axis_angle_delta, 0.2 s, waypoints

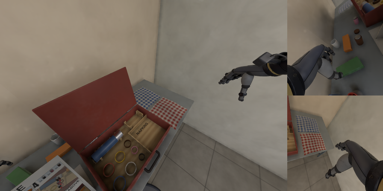R 452 -410 469, 0 0 -100, 100 1 0, 96, tips 15 -12 123, 21 106 124, 4 106 125, -13 107 122, -28 104 102. L 254 675 158, 7 -3 -100, -92 38 -7, 49, tips 15 -3 124, 15 -90 125, 6 -44 75, -10 -40 66, -21 -39 59. Base. Head -3 42. Camera 134 -4 733, 75 -4 -67, -5 -100 0

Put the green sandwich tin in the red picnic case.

right position: 0.7 0.7 0.0; rotation: -0.03 0.02 1.00 0.9; thumb: 0.0 0.0 0.0
left position: 1.9 -0.7 -0.1; rotation: -0.06 -0.04 1.00 0.5; gripper: 4.9; thumb: 0.0 0.0 0.0; index: 0.0 0.0 0.0; middle: 0.0 0.0 0.0; ring: 0.0 0.0 0.0; little: 0.1 0.0 0.1
base: 0.0 0.0 2.3
